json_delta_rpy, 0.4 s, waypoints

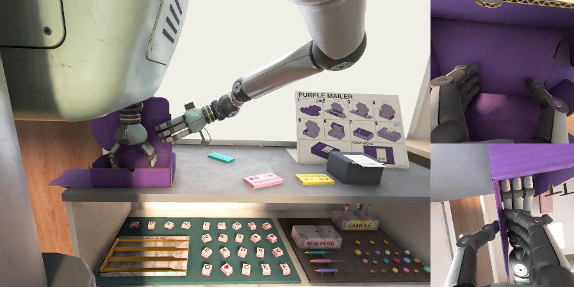R 571 -28 845, -8 91 -41, -99 -5 9, 4, tips 0 -10 142, 23 9 145, 0 12 144, -23 15 144. L 523 57 740, -4 -1 -100, -6 100 -1, 84, tips 0 51 145, 23 -49 146, 0 -50 147, -23 -50 146. Base. Camera -163 -166 1029, 96 -4 -28, -4 -100 4

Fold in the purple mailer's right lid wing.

{"right": {"position": {"x": -1.0, "y": -6.5, "z": 0.2}, "rotation": {"roll": -0.4, "pitch": -0.7, "yaw": 0.0}, "thumb": {"thumb_x": 0.0, "thumb_y": -0.1, "thumb_z": -0.6}, "index": {"index_x": 0.0, "index_y": 0.1, "index_z": -0.4}, "middle": {"middle_x": 0.0, "middle_y": 0.5, "middle_z": 0.1}, "ring": {"ring_x": 0.0, "ring_y": 0.1, "ring_z": 0.4}}, "left": {"position": {"x": -2.2, "y": 1.1, "z": -7.7}, "rotation": {"roll": 0.9, "pitch": 1.1, "yaw": 0.0}, "grip": 0.55, "thumb": {"thumb_x": 0.0, "thumb_y": -8.5, "thumb_z": 0.0}, "index": {"index_x": 0.0, "index_y": 9.8, "index_z": 0.0}, "middle": {"middle_x": 0.0, "middle_y": 8.8, "middle_z": -0.6}, "ring": {"ring_x": 0.0, "ring_y": 10.0, "ring_z": 0.4}}, "base": {"forward": -0.1, "left": 0.0, "turn_left": 0.0}}
